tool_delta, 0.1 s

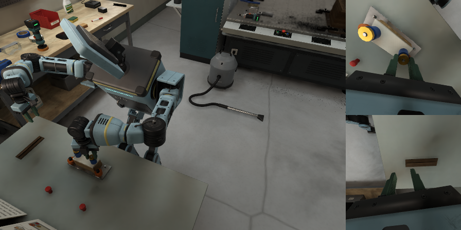R -721 821 797, 0 100 1, -23 1 -97, 37. L -376 874 590, -1 100 -1, 100 1 3, 27. Base. Camera 994, 1 71 71, 100 -1 0

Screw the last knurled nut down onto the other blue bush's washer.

R500500500 L500500500500500550473 B500500500
